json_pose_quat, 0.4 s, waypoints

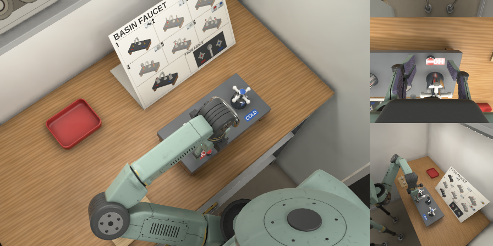R 467 -99 104, 0 0 -100, -1 100 0, 73. Base. Camera 222 269 1328, 27 -28 -92, -64 -77 5
{"arm": {"position": [0.467, -0.099, 0.104], "rotation": [0.002, 0.003, -1.000, 0.001], "gripper": 0.073}, "base": [0.000, 0.000, 0.000]}

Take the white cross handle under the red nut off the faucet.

{"arm": {"position": [0.522, -0.088, 0.145], "rotation": [0.002, 0.004, -1.000, 0.001], "gripper": 0.086}}
